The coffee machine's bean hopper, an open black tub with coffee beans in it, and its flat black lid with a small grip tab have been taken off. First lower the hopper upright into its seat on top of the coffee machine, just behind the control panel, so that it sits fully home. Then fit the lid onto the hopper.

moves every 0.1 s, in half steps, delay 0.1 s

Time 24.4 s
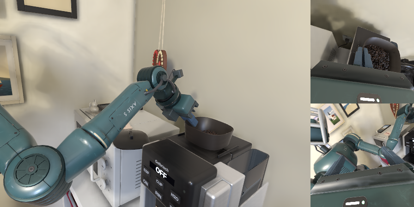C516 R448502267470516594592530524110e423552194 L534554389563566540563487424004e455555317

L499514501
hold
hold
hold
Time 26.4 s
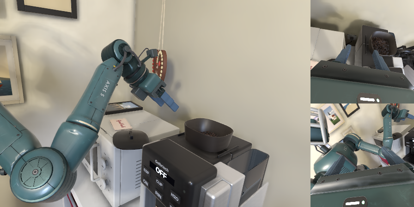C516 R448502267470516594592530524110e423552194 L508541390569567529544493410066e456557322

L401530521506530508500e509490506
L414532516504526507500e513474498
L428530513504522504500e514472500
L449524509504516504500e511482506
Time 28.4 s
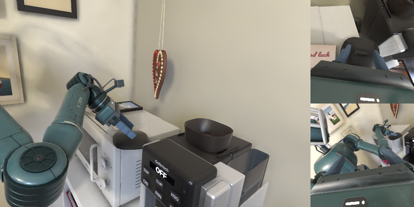C516 R448502267470516594592530524110e423552194 L486567394570569515521500402066e455552315

hold
hold
L500500500500500500460
L500500500500500500460
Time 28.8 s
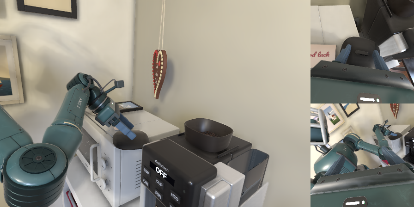C516 R448502267470516594592530524110e423552194 L486567394570569515521500402060e455552315

L500500500500500500460
L500500500500500500460
L500500500500500500460
L500500500500500500490
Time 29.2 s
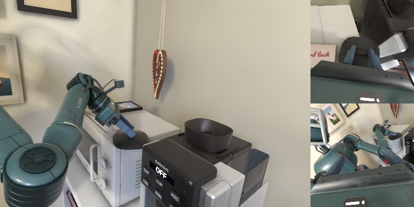C516 R448502267470516594592530524110e423552194 L486567394570569515521500402039e455552315

L500500500500500500490
L500500500500500500490
hold
hold
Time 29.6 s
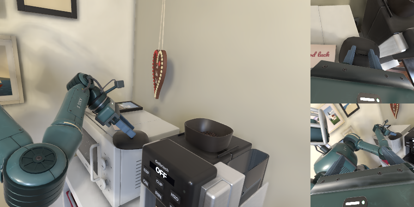C516 R448502267470516594592530524110e423552194 L486567394570569515521500402039e455552315

hold
hold
L500482500
L500460500500498500500
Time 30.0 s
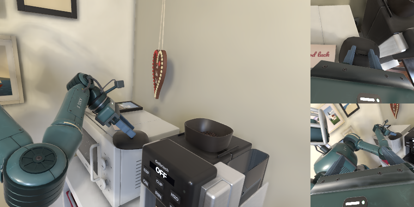C516 R448502267470516594592530524110e423552194 L486566394570569515521500402039e456552315

L499436501500492500500
L500420503500488500500
L501408501500486500500
L507402501500486500500
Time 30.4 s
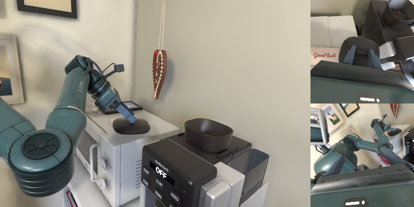C516 R448502267470516594592530524110e423552194 L486550394569570520528500404039e460543316

L525408494500482500500
L549424487500480500500
L573452477501480499500
L589476470501482499500e483526480
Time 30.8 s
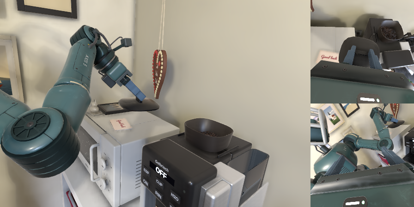C516 R447502267470516594592530524110e423552194 L495534392565570529541500409039e460536312

L596492468501482499500e487556507
L596500471499482499500e495562526
L596506468499484499500e499552533
L592508470500484497500e502528524
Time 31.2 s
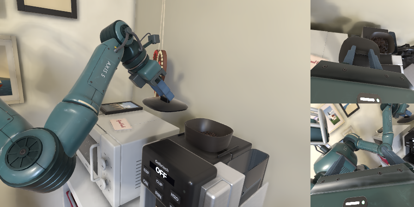C516 R448502268470516594592530524110e423552194 L516533385561570538553500415039e458547316

L583506472500486497500e506518528
L566506478499488499500e507508524
L545506485499492499500
L530502490499494499500
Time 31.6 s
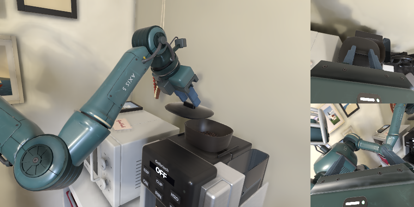C516 R448502268470516594592530524110e423552194 L530534380557570543561499420039e459549320

L516500496
L507500499500498500500
L503500500
hold
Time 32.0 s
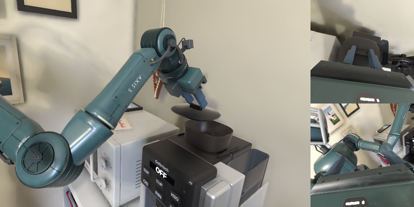C516 R448502268470516594592530524110e423552194 L533534380557569544562499422039e460548320

hold
hold
L516504496
L532510490
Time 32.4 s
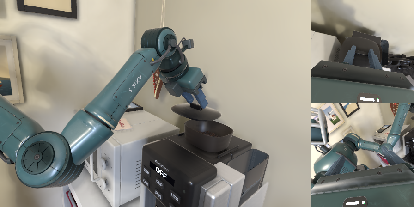C516 R447502267470516594592530524110e423552194 L534534379557570544562499422039e460547320

L542516485
L539522486
L525526491
L510530496
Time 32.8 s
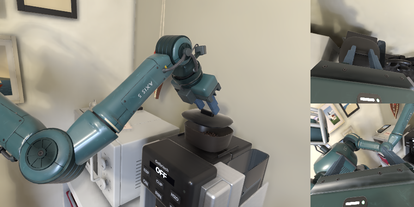C516 R448502267470516594592530524110e423552194 L541539377556570544562499422039e460547321

L501526499
L500518500
L500514500
L499514499
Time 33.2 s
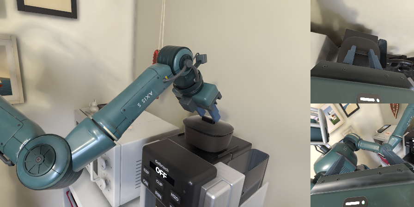C516 R448502267470516594592530524110e423552194 L542543377557569544562499422039e459550321

L499510499
hold
L500510500
hold
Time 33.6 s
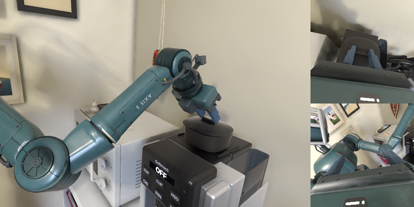C516 R447502267470516594592530524110e423552194 L542543377557569545562499422039e459550320

hold
L500506500
L500502500
hold
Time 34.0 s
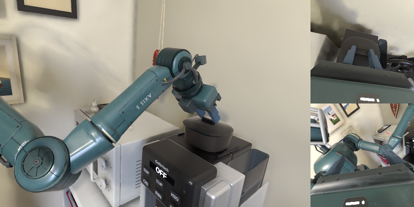C516 R447502267470516594592530524110e423552194 L542543377557569545562499422039e459550320

L500502500499500501510
L500502500499500501504
hold
hold
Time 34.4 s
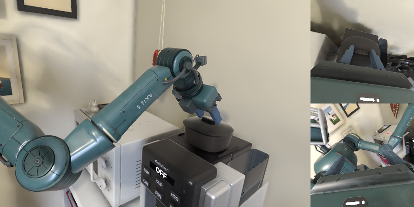C516 R448502267470516594592530524110e423552194 L542543377557570544562499422043e459550320

L500496500500500500507
L497484497
L491468494500500500517
L486452489
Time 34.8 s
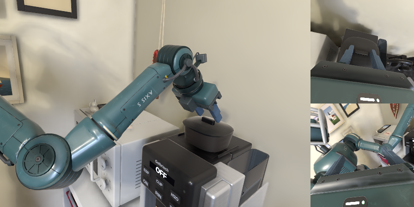C516 R448502268470516594592530524110e423552194 L541540376557570544562499422058e459548320

L480442483500500500527
L472434478e506474491
L467432473500500500531
L464432473
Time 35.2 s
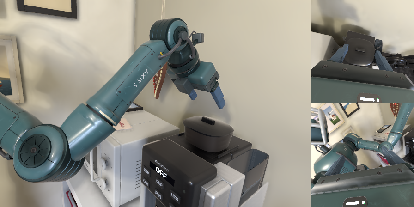C516 R448502267470516594592530524110e423552194 L535527372557570544562499422090e461542318

L469440475501500501520
L477454483
L486472489500500500500
L493486496
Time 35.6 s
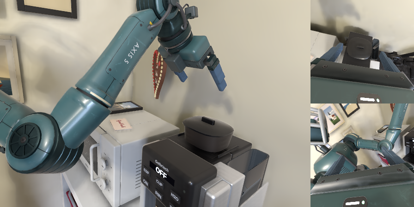C516 R448502267470516594592530524110e423552194 L530517367557570544562499422110e461537315

L497496497
hold
hold
hold
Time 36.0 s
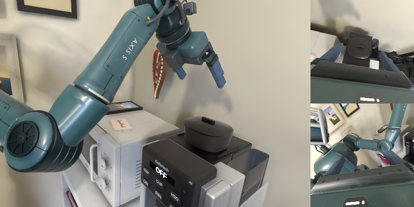C516 R448502267470516594592530524110e423552194 L530516367557569544562499422110e461537315

hold
hold
hold
hold
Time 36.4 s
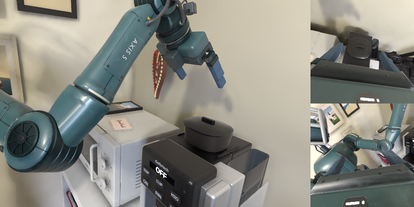C516 R448502267470516594592530524110e423552194 L530516367557570544562499422110e461537315

hold
hold
hold
hold
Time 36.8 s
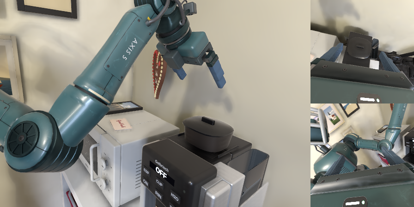C516 R448502267470516594592530524110e423552194 L530516367557570544562499422110e461537315

hold
hold
hold
hold
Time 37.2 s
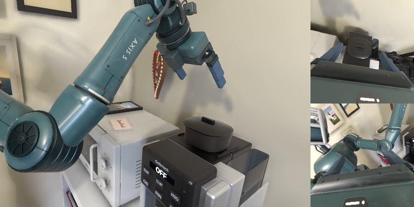C516 R448502267470516594592530524110e423552194 L530516367557570544562499422110e461537315

done
